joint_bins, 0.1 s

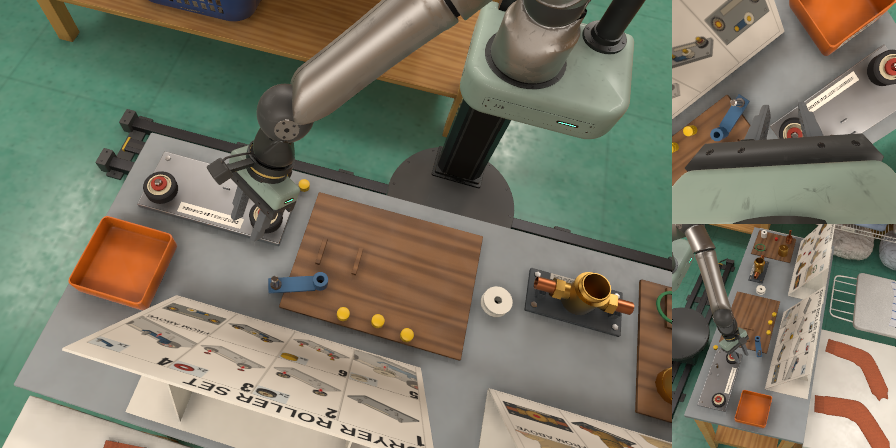R joints 18 42 -28 92 44 31 140, 574 -389 86, 37 -21 -90, -50 -87 0, 40. Torso joints 530. Camera 887 -168 843, -42 -10 -90, -30 95 3

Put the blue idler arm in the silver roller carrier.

120 125 128 134 127 125 130 93 128
